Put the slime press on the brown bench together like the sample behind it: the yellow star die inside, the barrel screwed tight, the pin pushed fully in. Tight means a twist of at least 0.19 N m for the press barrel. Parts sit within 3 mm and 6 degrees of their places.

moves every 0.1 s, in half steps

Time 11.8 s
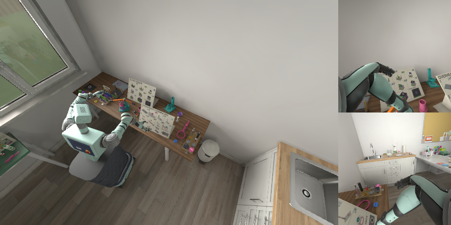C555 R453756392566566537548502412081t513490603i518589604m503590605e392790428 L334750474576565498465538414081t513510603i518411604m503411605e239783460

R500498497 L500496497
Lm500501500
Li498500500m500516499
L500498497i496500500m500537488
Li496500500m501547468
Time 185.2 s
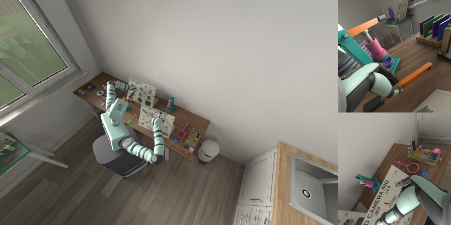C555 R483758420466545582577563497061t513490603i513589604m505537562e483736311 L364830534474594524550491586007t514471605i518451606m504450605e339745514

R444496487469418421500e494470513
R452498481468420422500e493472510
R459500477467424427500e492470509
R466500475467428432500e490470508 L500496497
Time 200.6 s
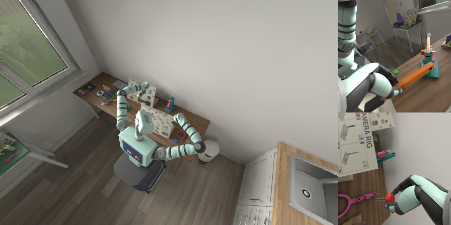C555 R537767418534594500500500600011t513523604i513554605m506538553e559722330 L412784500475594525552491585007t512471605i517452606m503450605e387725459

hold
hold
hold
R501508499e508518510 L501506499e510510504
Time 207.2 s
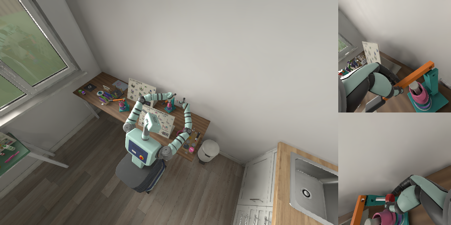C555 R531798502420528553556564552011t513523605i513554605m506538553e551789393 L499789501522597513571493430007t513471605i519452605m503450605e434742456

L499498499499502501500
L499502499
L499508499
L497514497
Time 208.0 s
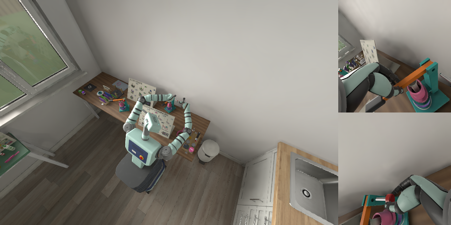C555 R531798502420528553556564552011t513523605i513554605m506538553e551789393 L499796501521597513571494429007t513471605i519452605m503450605e434745457

hold
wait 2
L497496497
R496496499
R490498502501498501500
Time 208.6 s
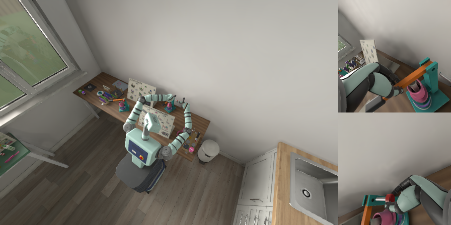C555 R531798502420528553556564552011t513523605i513554605m506538553e550789393 L499796501521597513571494429007t513471605i519452605m503450605e434745458

R486498504503498503500
hold
R496496496501500501500 Lt501486495i498511496
hold
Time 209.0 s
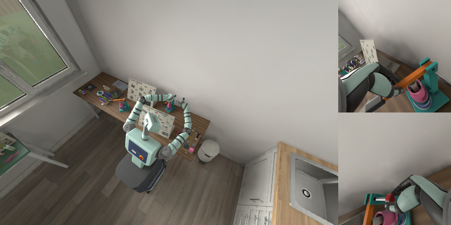C555 R529798503419526553555565553011t513523605i513554605m506538553e550790394 L499796501521597513571494429007t513471605i518452605m503450605e434745458

hold
R497496500 L497496497
R496496502 L497496497501498499500
R492496503
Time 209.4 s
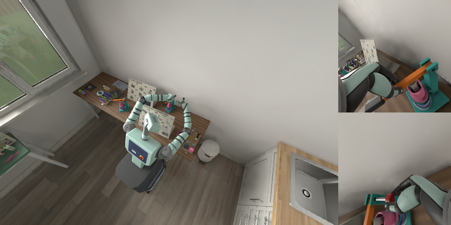C555 R529798503419526553555565553011t513523605i513554605m506538553e549790394 L499796501522597513571494430007t512471605i517452606m503450605e434745458

R490496505
R490496505
R490496505
R490496505
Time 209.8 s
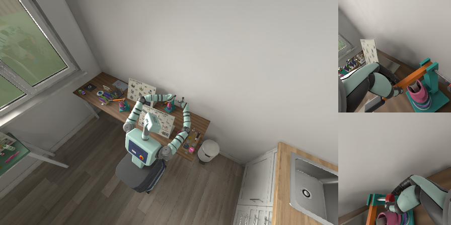C555 R527798505419526553555565553011t513523605i513554605m506538553e547789396 L499796501522597513571494430007t512471605i517452606m503450605e434745458

R489496503
hold
hold
hold
hold
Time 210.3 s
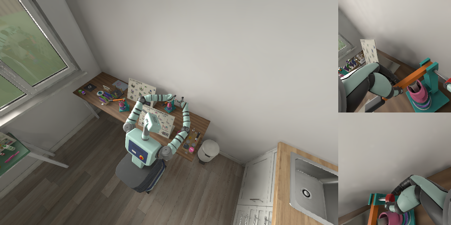C555 R526798506419526553555565553011t513523605i513554605m506538553e546789397 L499796501522597513571493430007t512471605i517452606m503450605e434745458

R489498506
R481498515
R477496520
R478496518
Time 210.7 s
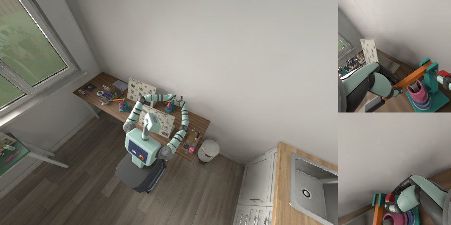C555 R523798510419526552555565553011t513523605i513554605m506538553e542788400 L499796501522597513571493430007t512471605i517452606m503450605e434745458

R482496511
R488496505
R494496500
hold
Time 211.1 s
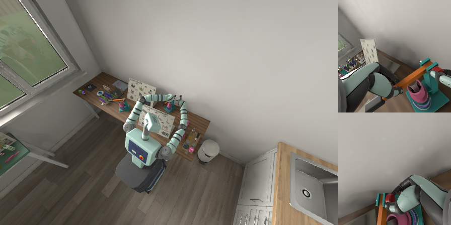C555 R521798512419526552555565553011t513523605i513554605m506538553e538787402 L499796501522597513571494430007t512471605i517452606m503450605e434745458

hold
Rt500506499i500494499 Lt501493498i500506498m500502499
Rt501500500i500499500 Lt499500500i500501500m500501500
Rt500499500i500501500 Lt500501500i500499500m500499500
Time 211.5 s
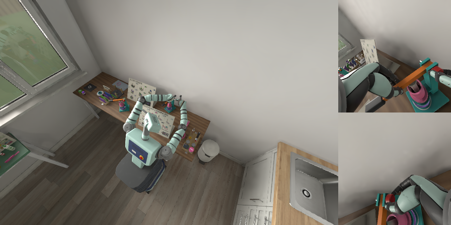C555 R521798512419526553555565553012t513522605i513555606m506538553e538787402 L499796501522597513571493430009t512472605i518451606m503450605e434745458

Rt500498500i500501500 Lt500501500i500498500m500498500
Rt500498500i500502500 Lt500501500i500498500m500497500
Rt500497500i500503500 Lt500502500i500497500m500497500
Rt500493500i500508500m500499503 Lt501508499i500492499m500492500
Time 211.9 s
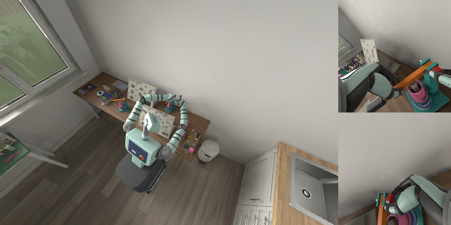C555 R521798512419526553555565553016t512519605i513558606m506538553e538787402 L499796501522597513571493430014t512474605i518448606m503447605e434745458

Rt500495500m500500505 Lt501509499i500490499m500491500
Rm500500505 Li500492500m501494500
Rm500500505
Rm500499504 Lt500501500
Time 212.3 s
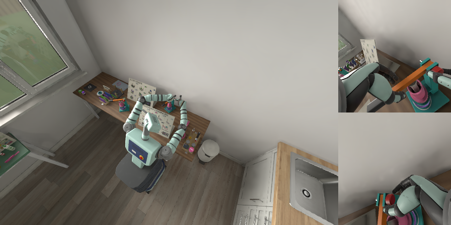C555 R521798512419526553555565553023t512515605i513564606m506537559e538787402 L499796501522597513571493430030t513482604i518439606m504439605e434745458

Rm500499504
hold
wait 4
R498498493
hold
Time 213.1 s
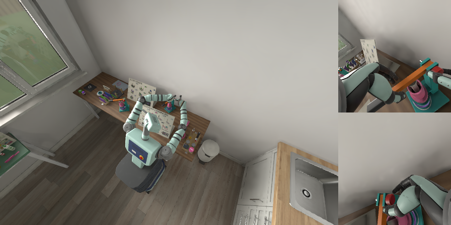C555 R521798512419526553555565553023t512515605i513564606m506536562e538787402 L499796501522597513571493430030t513482604i518439606m504439605e434745458

R497496494
hold
R498494493 L497494497
R513482480 L497474497
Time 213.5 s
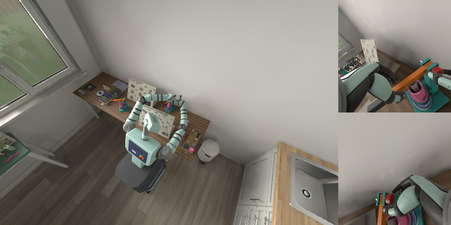C555 R521797511419526552555565553023t512515605i513564606m506536562e539787402 L499795501522597513571493430030t513482604i518439606m504439605e434745458

R527470465501502499500 L499454499
R529466453501508493500 L498444496503500500500
R524468446499514486500 L500442494506500497500
R518468438496520480500 L498444496512500492500
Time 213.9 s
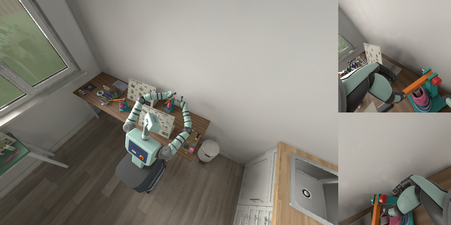C555 R528791501426532559564560548023t512515605i513564606m506536562e550785394 L499783501524596516571494430030t513482604i518439606m504439605e434740454

R518468433496524478500e546476452 L496444496521498486500
R518468430495524476500 L494436495525496482500e477484498
R518468430492526476500 L494432495526496480500
R516470431492526476500 L496440496525498482500
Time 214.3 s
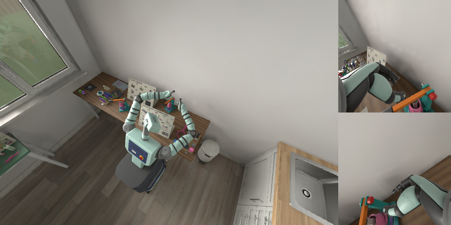C555 R533785486446546571582548531023t512515605i513564606m506536562e560777382 L499769500536587534572497431030t513482604i518439606m504439605e428735453

R516468431490526478500 L498452496522498485500
R519468431488526478500 L497472497512498489500
R519468431486526477500
R518468433485526478500
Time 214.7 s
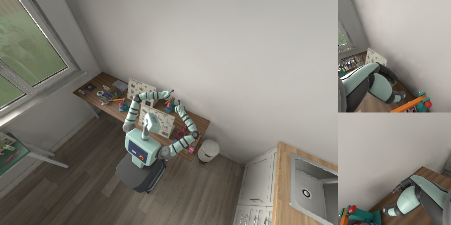C555 R538780471470559575593535510023t512515605i513564606m506536562e563765373 L499764500541582541572498431030t513482604i518439606m504439605e425732452

R518468433485528478500
R516468431483528480500
R516468431482526481500
R517468434482526481500
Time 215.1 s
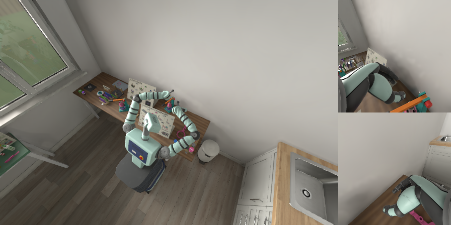C555 R543774456495570571597521487023t512515605i513564606m506536562e561753367 L499764500541582541572498431030t513482604i518439606m504439605e425732452

R518468435479528481500
R518468435478528483500
R515470438479528484500
R513472444481526485500
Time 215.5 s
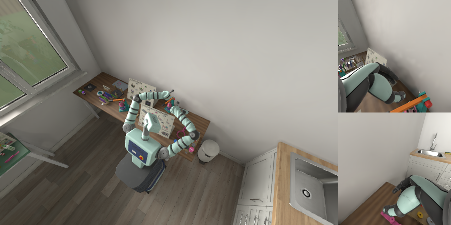C555 R548769442517579559594505465023t512515605i513564606m506536562e556741362 L499764500541582541572498431030t513482604i518439606m504439605e425732452

R512476454481522488500
R506484473488514492500
L499496499
R499496499
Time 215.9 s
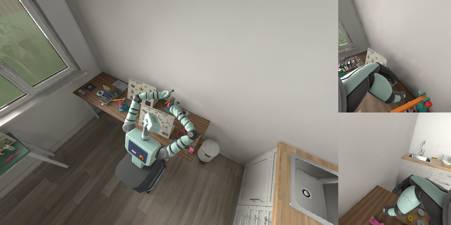C555 R550767437526581552591498458023t512515605i513564606m506536562e552735360 L499764500541582541572498431030t513482604i518439606m504439605e425732452

hold
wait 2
R497496500
hold
R497498500
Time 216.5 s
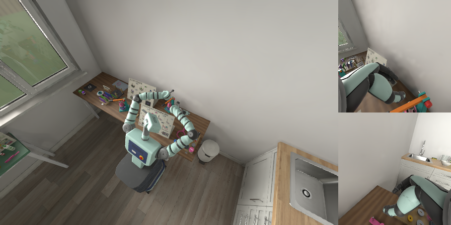C555 R550766438526582552591498458023t512515605i513564606m506536562e552735360 L499764500541582541572498431030t513482604i518439606m504439605e425732452

hold
hold
R499496499
hold
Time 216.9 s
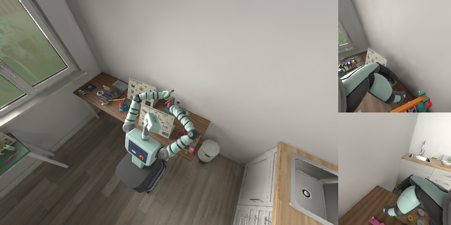C555 R550767438526582552591498458023t512515605i513564606m506536562e552735360 L499764500541582541572498431030t513482604i518439606m504439605e425732452

hold
hold
hold
hold
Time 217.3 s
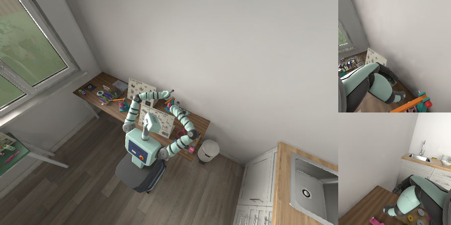C555 R550767438526582552591498458023t512515605i513564606m506536562e552735360 L499764500541582541572498431030t513482604i518439606m504439605e425732452

done
